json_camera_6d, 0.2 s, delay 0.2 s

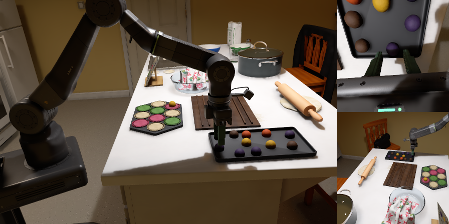R 164 82 868, 7 91 42, 8 41 -91, 42. Base. Camera 503, -7 -90 -42
{"arm": {"position": [0.164, 0.082, 0.868], "rotation": [0.994, -0.098, 0.041, 0.078, 0.413, -0.907], "gripper": 0.042}, "base": [0.000, 0.000, 0.000]}

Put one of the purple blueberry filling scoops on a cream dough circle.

{"arm": {"position": [0.163, 0.094, 0.874], "rotation": [0.994, -0.098, 0.042, 0.079, 0.413, -0.907], "gripper": 0.042}, "base": [0.000, 0.000, 0.000]}
